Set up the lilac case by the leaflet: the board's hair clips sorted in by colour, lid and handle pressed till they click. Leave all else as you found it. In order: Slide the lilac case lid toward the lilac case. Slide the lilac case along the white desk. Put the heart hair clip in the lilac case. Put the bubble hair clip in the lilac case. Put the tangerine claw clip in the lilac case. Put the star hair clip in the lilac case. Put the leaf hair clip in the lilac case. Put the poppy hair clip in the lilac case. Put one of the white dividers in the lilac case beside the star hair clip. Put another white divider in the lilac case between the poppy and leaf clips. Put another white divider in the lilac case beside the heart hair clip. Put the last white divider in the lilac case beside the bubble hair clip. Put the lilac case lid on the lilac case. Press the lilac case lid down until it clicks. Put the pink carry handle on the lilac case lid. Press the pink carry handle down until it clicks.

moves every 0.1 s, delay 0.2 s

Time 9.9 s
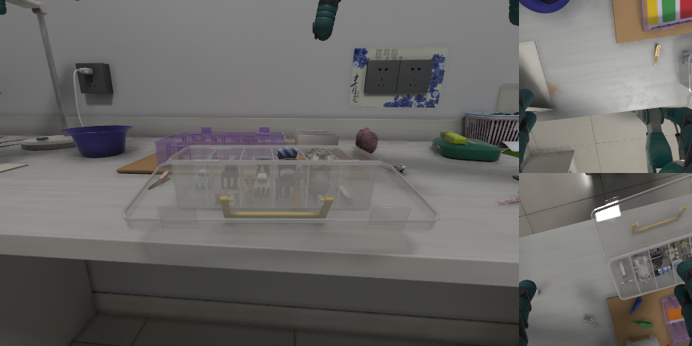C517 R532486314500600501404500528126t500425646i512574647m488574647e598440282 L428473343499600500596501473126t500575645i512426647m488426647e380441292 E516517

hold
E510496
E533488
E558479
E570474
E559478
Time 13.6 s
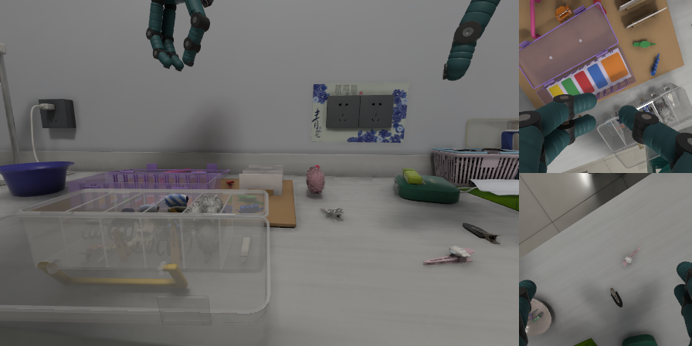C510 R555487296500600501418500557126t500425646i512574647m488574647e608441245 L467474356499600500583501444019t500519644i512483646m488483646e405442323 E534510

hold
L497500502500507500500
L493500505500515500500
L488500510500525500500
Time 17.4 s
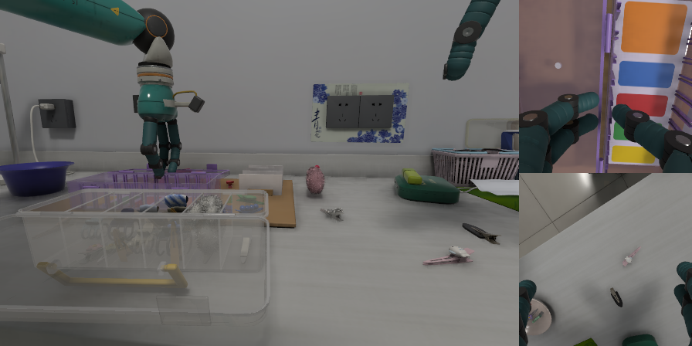C510 R555487296500600501418500557126t500425646i512574647m488574647e608441245 L453520366500600500493500400009t500513646i512487647m488487647e396451318 E534510

Lt500483491i500515493m500515493
Lt500473483i500524488m500524488
Lt500472482i500525487m500525487
Li500524488m500524488
Lt500477486i500520490m500521490
Lt500487493i500513494m500513494
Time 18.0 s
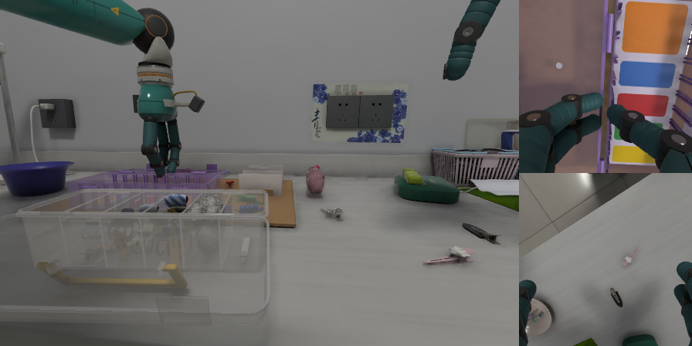C510 R555487295500600501418500557126t500425646i512574647m488574647e608441245 L453520366500600500493500400000t500507643i512493645m488493645e396451318 E534510

Lt500488493i500512494m500512494
Lt500516507i500488504m500488504
L500499500t500523506i500481504m500481504
L500496500i500482503
L500496498501500500500t500520504
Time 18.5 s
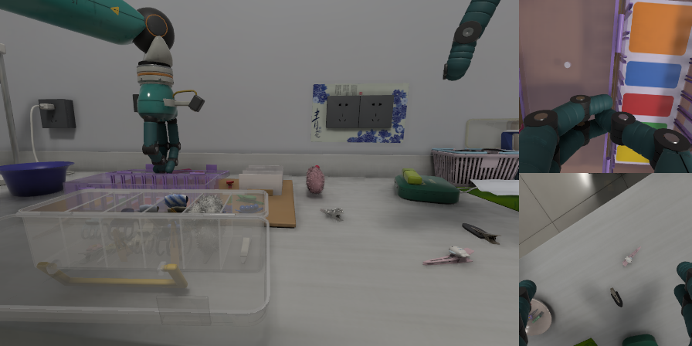C510 R555487296500600501418500557126t500425646i512574647m488574647e608441245 L453520366500600500493500400000t500501640i512495644m488495644e396451318 E534510

L500496497504500500500t500514502
L500497496506501499500t500510502
L500498495508501499500t500503501
L500499495508500500500t500497500
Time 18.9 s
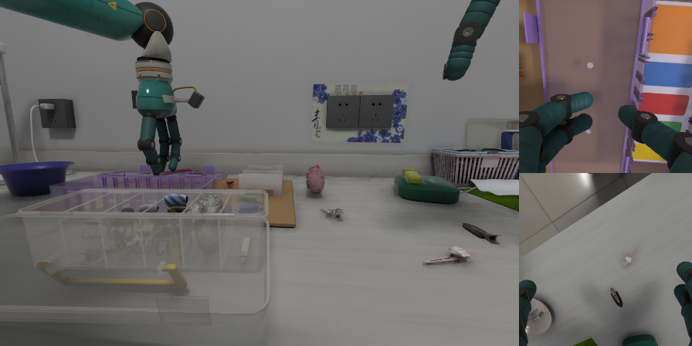C510 R555487296500600501418500557126t500425646i512574647m488574647e608441245 L453518365500600504493504400028t500525645i512480647m488480647e394451316 E534510

L500500495505500500500t500496500
L500500497503501500500
hold
L500504501500500500500
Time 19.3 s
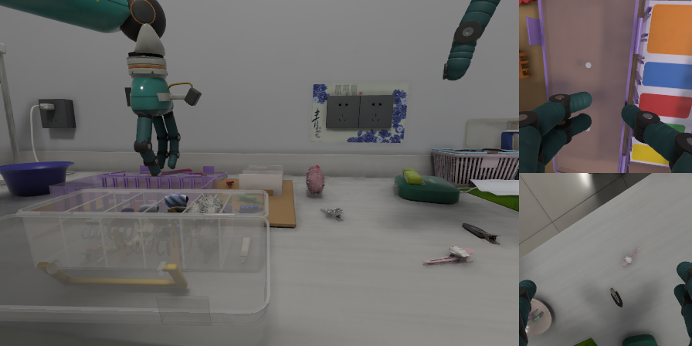C510 R555487296500600501418500557126t500425646i512574647m488574647e608441245 L453518363501599513492513401026t500522646i512479647m488479647e391452313 E534510

L499507501
L500509500t500501500
L500511500
L499510500t500498502i500505500m500506500
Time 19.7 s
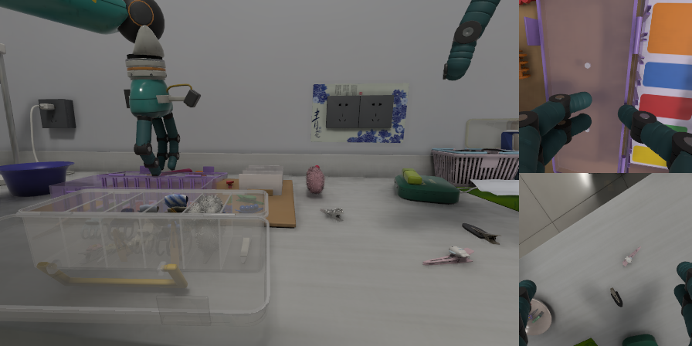C510 R555487295500600501418500557126t500425646i512574647m488574647e608441245 L453519363501599514492514401023t500519645i512479647m488479647e391452313 E534510

Lt500503503
Lt500507503i500505500
Li500505500m500506500
Li500505500m500506500
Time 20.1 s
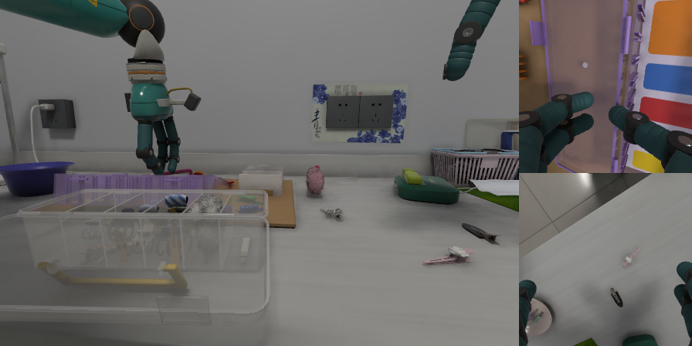C510 R555487296500600501418500557126t500425646i512574647m488574647e608441245 L453520364501599514492514401010t500510642i512483647m488484647e391452313 E534510

Li500505500m500506500
Lt500510504i500505500m500506500
Li500505500m500506500
Li500505500m500505500
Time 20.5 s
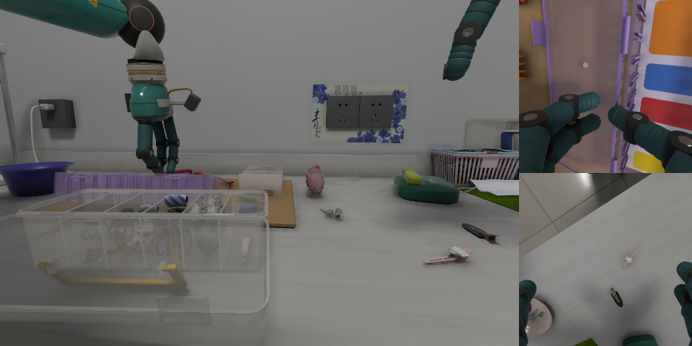C510 R555487296500600501418500557126t500425646i512574647m488574647e608441245 L453520364501599514492514401005t500511642i512488647m488490647e391452313 E534510

Li500505500
Lt500505503i500502499m500503499
Lt500502502i500502498m500504498
hold
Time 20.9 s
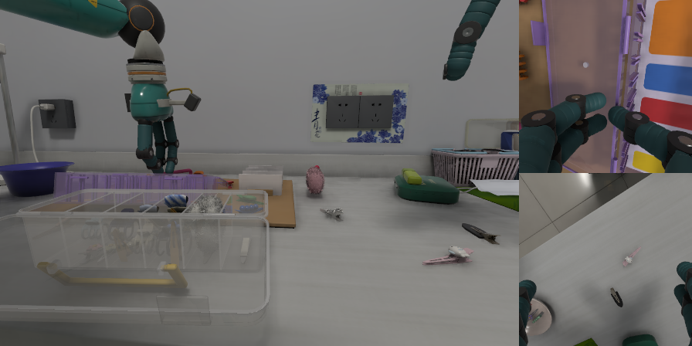C510 R555487296500600501418500557126t500425646i512574647m488574647e608441245 L453520364501599514492514401000t500511642i512494647m488495647e391452313 E534510

Li500501499
Lt500505503m500501499
hold
hold
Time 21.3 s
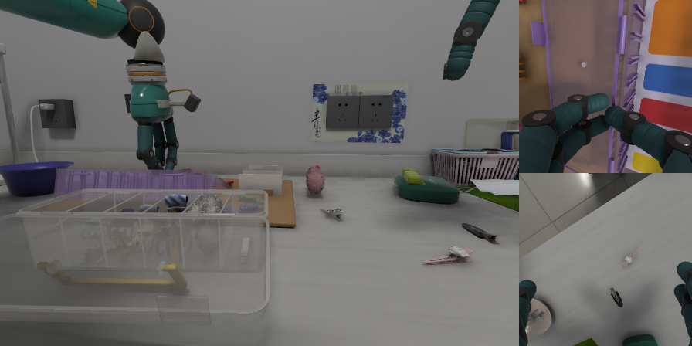C510 R555487296500600501418500557126t500425646i512574647m488574647e608441245 L453520363501599514492514401000t500508641i512495645m488498646e391452313 E534510

hold
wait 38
L499503498
L499502497e498504499
L499500496
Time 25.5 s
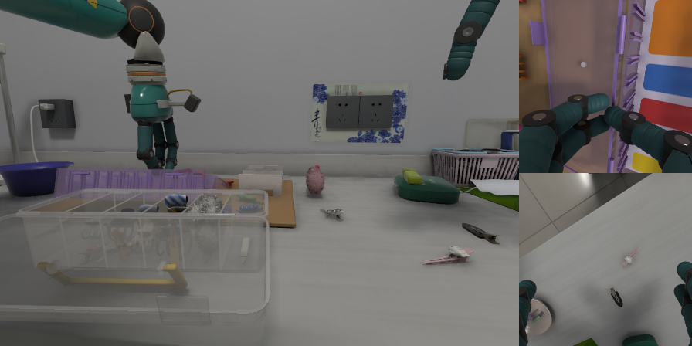C510 R555487296500600501418500557126t500425646i512574647m488574647e608441245 L453520363501599514492514401000t500508641i512495645m488498645e391452313 E534510

L499498495
L499497495t500507503i500496501m500496501
L499496496t500508502i500490501m500488501
L499495496t500509502i500486502m500483502
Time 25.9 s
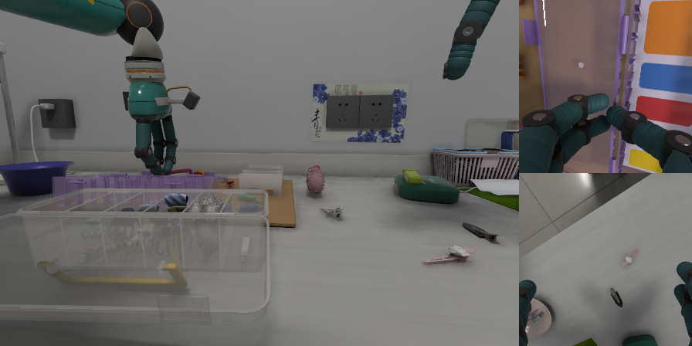C510 R555487296500600501418500557126t500425646i512574647m488574647e608441245 L453519362501599514492514401000t500511643i512495645m488498645e390453312 E534510

L499493496t500508502i500488501m500485501
L500493497
L501492498m500496500
L503487498499496499500
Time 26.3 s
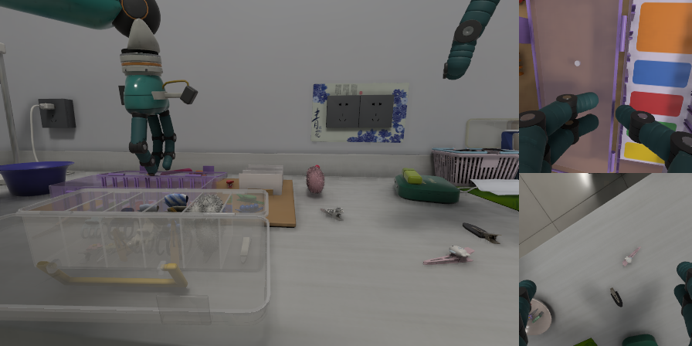C510 R555487295500600501418500557126t500425646i512574647m488574647e608441245 L453516360501599514492514401022t500521646i512481647m488481647e389453311 E534510

L505484498499491499500
L510489495498484498500
L515495493497476497500
L519499491497468497500
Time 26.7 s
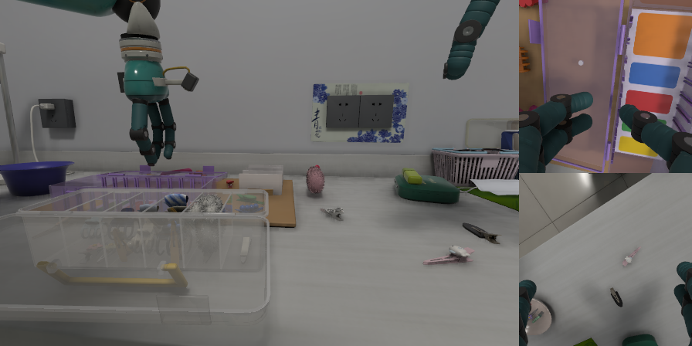C510 R555487296500600501418500557126t500425646i512574647m488574647e608441245 L454511359501599513502513401024t500522646i512480647m488480647e390452312 E534510

L523500489496462496500
L526500487496458496500
L527500487496456497500
L526501487496456498500
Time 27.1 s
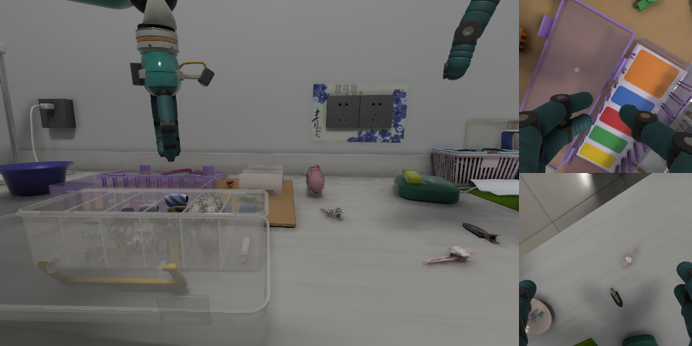C510 R555487296500600501418500557126t500425646i512574647m488574647e608441245 L463510354501600508550507414024t500522646i512480647m488480647e396450318 E534510

L525500488496457498500
L522500489496462498500e516493511
L519501491497468499500
L514502494498477499500
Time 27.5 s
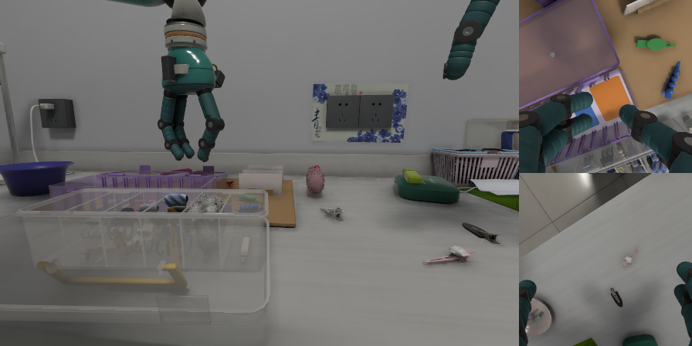C510 R555487296500600501418500557126t500425646i512574647m488574647e608441245 L474511349500600503592501461024t500522646i512480647m488480647e404448324 E534510

L508505496498485500500
L504503498499492500500
hold
hold
